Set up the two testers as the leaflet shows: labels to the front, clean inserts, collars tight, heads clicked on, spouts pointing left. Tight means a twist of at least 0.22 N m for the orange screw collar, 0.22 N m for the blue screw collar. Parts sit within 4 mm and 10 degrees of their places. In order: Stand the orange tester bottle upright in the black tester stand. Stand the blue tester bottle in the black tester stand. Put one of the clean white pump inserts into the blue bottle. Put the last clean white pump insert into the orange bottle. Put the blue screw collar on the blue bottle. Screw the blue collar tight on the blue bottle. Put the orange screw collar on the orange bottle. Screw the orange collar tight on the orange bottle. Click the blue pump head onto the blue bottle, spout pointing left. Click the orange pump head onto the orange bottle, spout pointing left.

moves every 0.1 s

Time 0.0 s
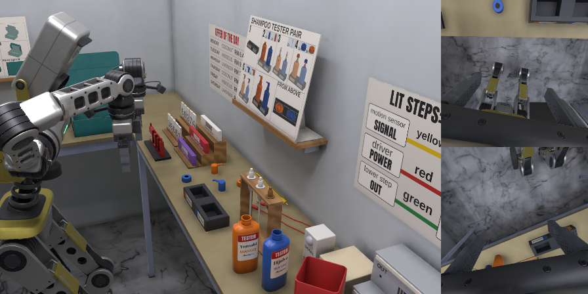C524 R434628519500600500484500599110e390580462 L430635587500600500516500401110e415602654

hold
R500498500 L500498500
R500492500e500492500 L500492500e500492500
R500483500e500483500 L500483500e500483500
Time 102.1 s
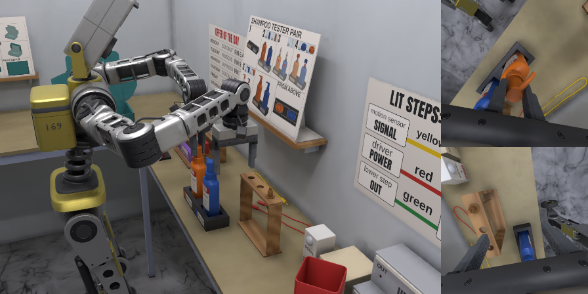C524 R507633515500600500407500463090e454593469 L479650578500600500565500576026e449589644

L500508500
hold
hold
L500502500
L500498500
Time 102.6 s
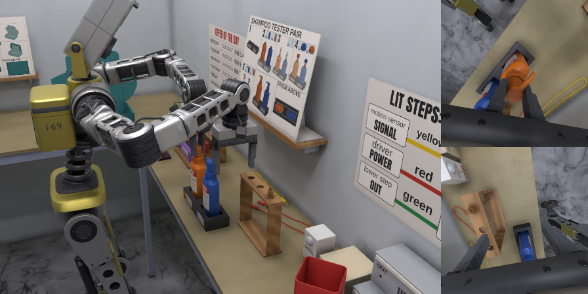C524 R507633515500600500407500463090e454593469 L479650578500600500565500576026e449589644

L500497500
hold
hold
L500499500
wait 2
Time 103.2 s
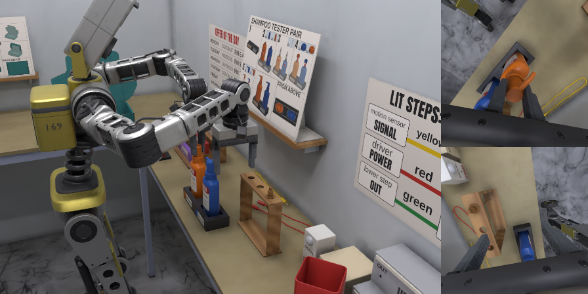C524 R507633515500600500407500463090e454593469 L479649578500600500565500576026e449589644

hold
L500502500
L500503500500500500517
L500503500
hold
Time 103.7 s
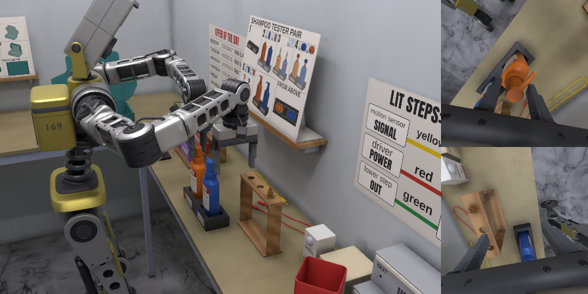C524 R507633515500600500407500463090e454593469 L479650578500600500565500576043e449589644

hold
L500498500
L500488500
L499477503500500500515
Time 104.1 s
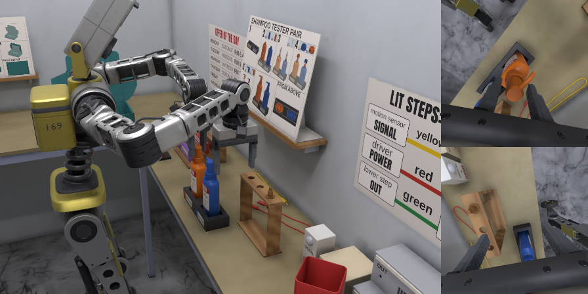C524 R507633515500600500407500463090e454593469 L479648578500600500565500576043e449588644

L495472515
L491472530500500500514e490481530
L487478544
L484485551500500500512
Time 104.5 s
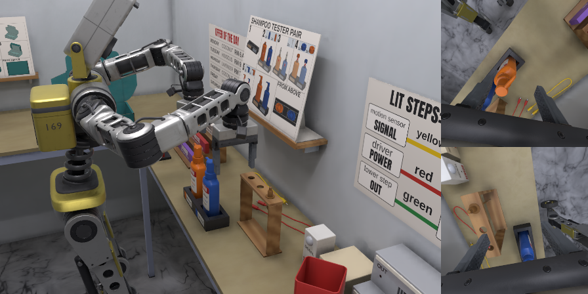C524 R507633515500600500407500463090e454593469 L476637590501600500565500576073e445581655

L484490552
L485492548500500501505
L488494537
L491496526
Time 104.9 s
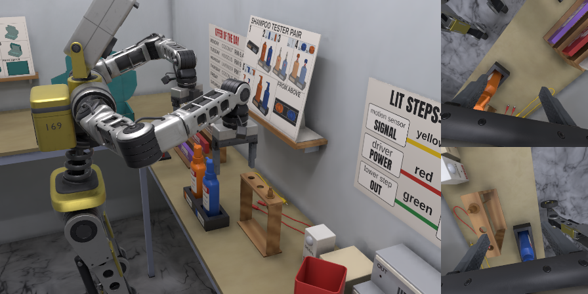C524 R507633515500600500407500463090e454593469 L470633609501600499565500576090e436580674

L496499513
L499500504
hold
hold
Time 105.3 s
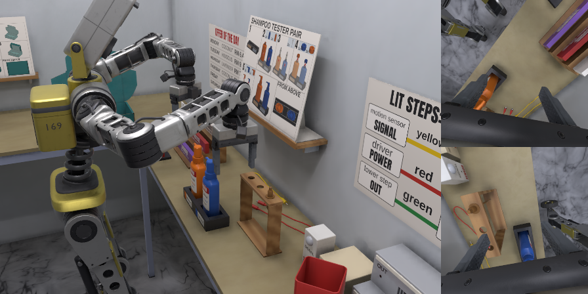C524 R507633515500600500407500463090e454593469 L468633613500600500565500576090e435580677

hold
hold
L500500500
hold
